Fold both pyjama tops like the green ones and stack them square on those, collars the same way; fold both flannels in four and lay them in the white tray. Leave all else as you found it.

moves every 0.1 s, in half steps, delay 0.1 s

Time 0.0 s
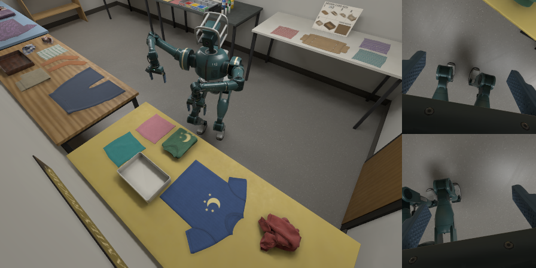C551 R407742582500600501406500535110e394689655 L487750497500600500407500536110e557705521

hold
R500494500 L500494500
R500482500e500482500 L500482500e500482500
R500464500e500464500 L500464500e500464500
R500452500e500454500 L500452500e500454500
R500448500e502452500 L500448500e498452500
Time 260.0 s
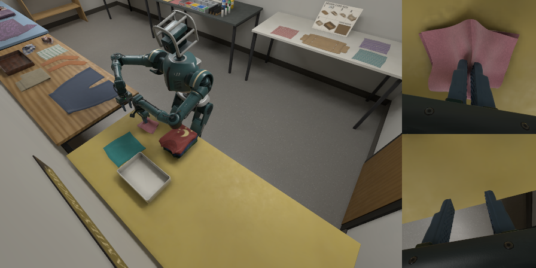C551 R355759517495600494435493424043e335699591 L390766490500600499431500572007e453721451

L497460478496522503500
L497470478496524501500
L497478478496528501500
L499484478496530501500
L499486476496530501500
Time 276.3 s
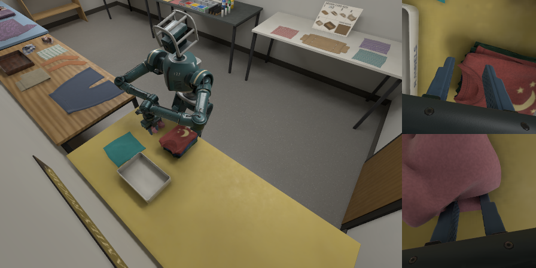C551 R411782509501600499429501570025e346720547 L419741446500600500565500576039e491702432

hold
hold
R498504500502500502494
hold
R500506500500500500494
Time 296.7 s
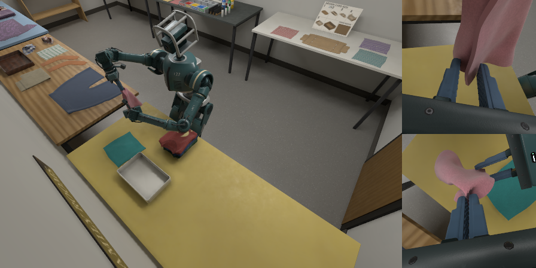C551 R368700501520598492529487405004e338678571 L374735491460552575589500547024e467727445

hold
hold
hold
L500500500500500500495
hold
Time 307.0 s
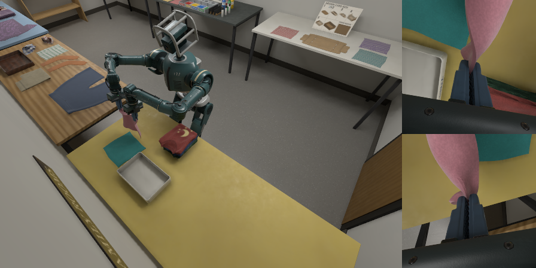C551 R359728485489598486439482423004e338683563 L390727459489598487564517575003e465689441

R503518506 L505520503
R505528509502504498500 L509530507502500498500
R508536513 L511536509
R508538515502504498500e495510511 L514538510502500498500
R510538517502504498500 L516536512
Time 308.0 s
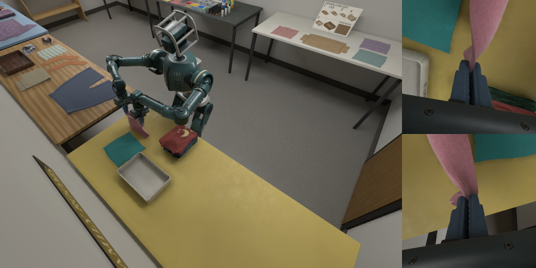C551 R364743492491599489436486425004e336689566 L396743465491599489565514575003e468698439

R522528525502500500500 L522530525504500497500e508510497
R522530525504502497500 L522528527
R522530525 L522526527
R522528527502500498500 L522528527502500498500
R524528527 L522528527
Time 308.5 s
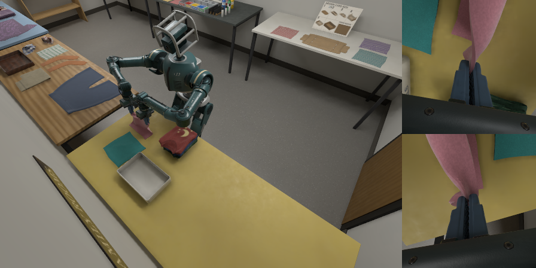C551 R369751499492599491435488425004e336692569 L402751472492599490565512575003e470701438

R522528525502500498500 L522528525502498498500
R522528525504500497500e500506502 L522528525
R522530525 L522530525504500497500
R521530523502500500500 L520530526
R519530524504500497500 L519530524
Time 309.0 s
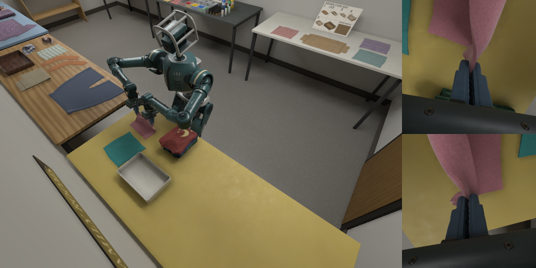C551 R376759506494600493435490424004e335695571 L408759479494600492565510576003e471706438

R519530524 L520530526504500497500
R522530525502500498500 L520528526
R522530525 L522530525
R520528526502500498500 L522528525502500498500
R520528526504500497500 L522528525504500497500
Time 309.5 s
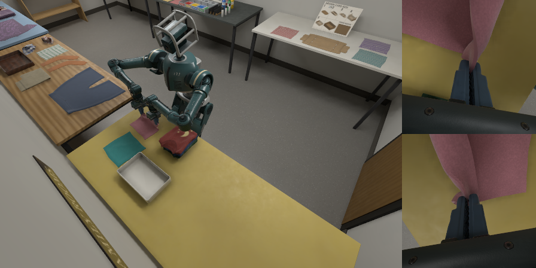C551 R381767513495600494435492424004e335700572 L413767486495600494565508576003e471711438

R522528525 L522526525
R522528525502502498500 L522526525502500498500
R524526527502500498500 L522524527504500497500
R522524527504500497500 L524524527
R524522527 L524524527
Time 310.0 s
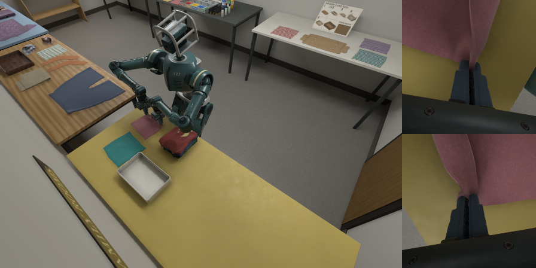C551 R387774520497600496435495424004e335704573 L419774493497600496565505576003e471716440

R524522527 L524520527502500500500
R519518524e502508498 L520516526502500498500
R512512516502500500500 L514512516
R507506509 L507506509
hold
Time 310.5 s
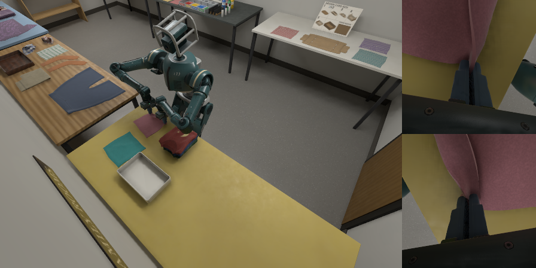C551 R393779526498600498435497424004e336708572 L425779499498600497565504576003e471721441

hold
hold
R500496500500500500523 L500496500500500500523
R500492500 L500492500
R500494500
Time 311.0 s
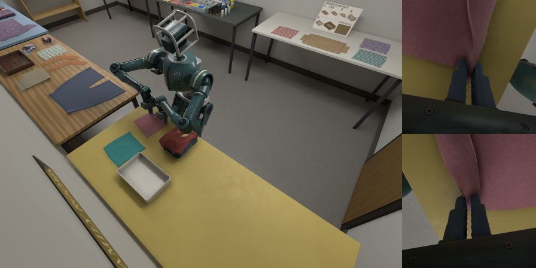C551 R393779527498600498435497424012e336708572 L425779499498600497565503576013e471721441

L500498500
hold
hold
hold
hold
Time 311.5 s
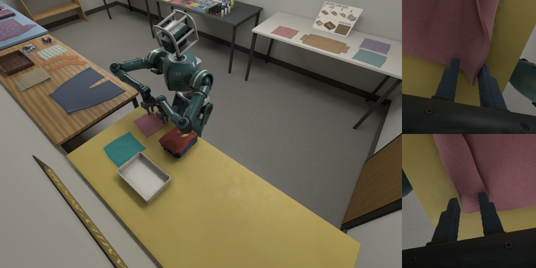C551 R393778527498600498435497424027e336707572 L425778499498600497565503576026e471720441

R498484502500500498503 L502486500502500500503
R496468503502500498510 L504472497502500498510
R492456503502500498500 L505458495504500497500
R489454506504500497505 L507452493504500497505e505468489
R483460506502498498500 L507452489502498498500
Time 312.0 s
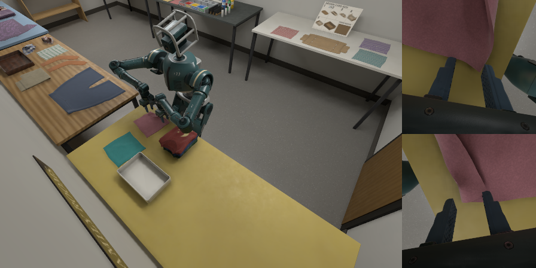C551 R392771527499600499435499424041e335704574 L426771499499600500565501576040e472718440

R476470505500496500505 L506454483502496500506
R472476504500494500500 L506458473500494500500
R466480503502494500506 L505462463500494500505
R460482501502496500500 L502464455500496500500
R454484500500496500505 L501468447500496498505
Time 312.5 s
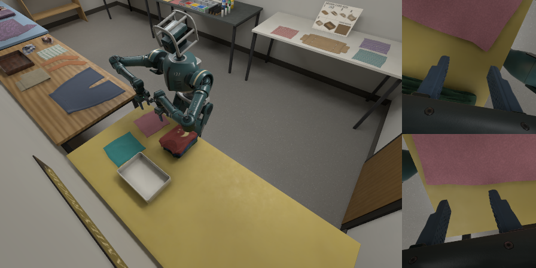C551 R384764529500600500438500421053e334699583 L427759492499600500562500579052e477710436

R448488501500494500500 L500470439500494498500
R446492501500494500500 L499474436500494500503
R454496500 L500482443
R466498499500498500500 L500490458500498500500
R480498499 L499496476
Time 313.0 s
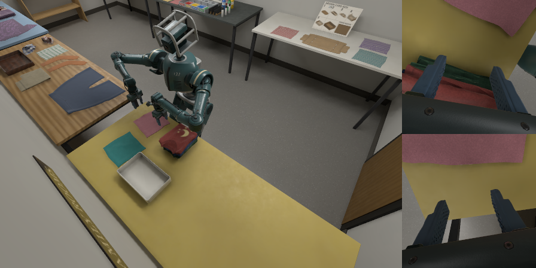C551 R371761529500600500442500419058e335697593 L427753477500600501559500581060e488705433

R492500499500500502503
R500500500 L500500500
R502500500500500500500
hold
hold
R506502497500502500500 L491506507500502500500
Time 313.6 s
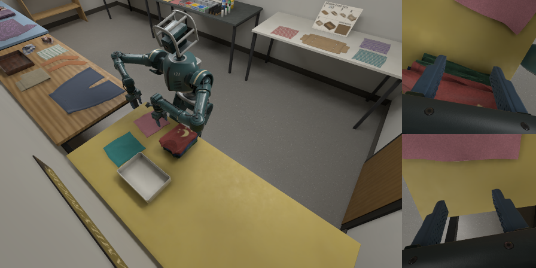C551 R370761528500600500442500419061e335697594 L427752475500600501558500581060e489705433

R513506492500506500503e499494480 L478514515500506500503
R520510485500510500500 L466524521500510500500
R526514480500512500500 L461530525498514500500
R526520482500512500500 L461534525498514500500
R522524485500512500500 L465538525500514500503
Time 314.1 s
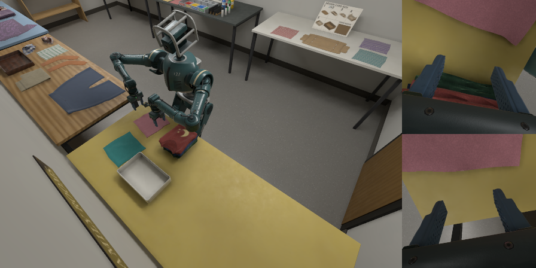C551 R374763526500600500437500423064e334697589 L421757479500600500564500577063e481707435

R520526485500514500500 L471542522500514500500
R520528487500514500503 L474544518500514500500
R519532489500512500500 L476546515500510502500
R517538490500510500500 L480550515500508502500
R513542492500508500500 L485554512500506500500
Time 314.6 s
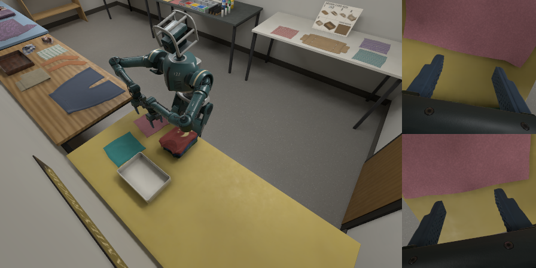C551 R379770522500600500428500431067e334701580 L413769484500600500573500569066e472713439

R507546495500508500500 L491554507500506500500e489520510
R504540497 L495544505
R502530498 L498530500
R500516500 L500516500
R500506500
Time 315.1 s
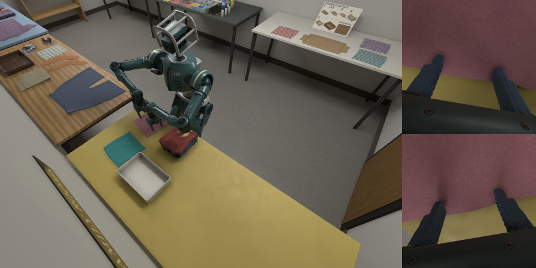C551 R381781521500600501424500435067e335707576 L411781486500600500576500565066e470719441

hold
hold
L500502500
R500504500 L500504500
R500506500 L500506500
R500506500
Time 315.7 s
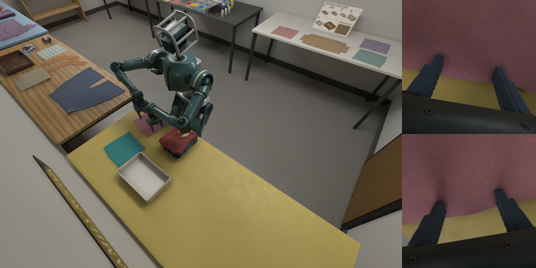C551 R381782521500600500424500435067e335708576 L411782486500600500576500566066e470719441

R500506500500500500494 L500506500500500500494
R500508500
L500508500
R498506500
R498506500500500500494 L500506498500500500495
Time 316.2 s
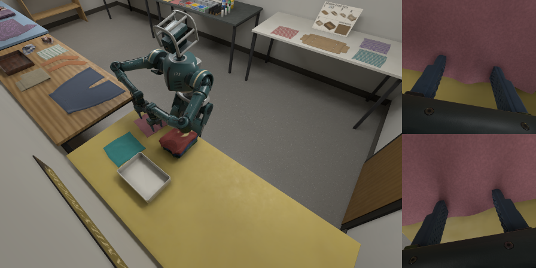C551 R382782521500600500424500435061e335708576 L411782486500600500576500565060e470719441

hold
hold
hold
R498508500500500500495 L500508498500500500494
hold
hold
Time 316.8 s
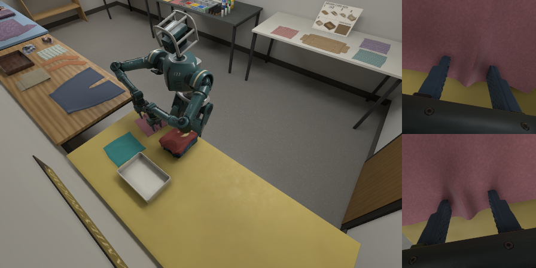C551 R382782521500600500424500435051e335708576 L410782486500600500576500565050e470719441

R498506500
R498506500500500500494 L502506500498500500495
hold
L500508498
hold
R500508500500500500495 L500506498500500498494
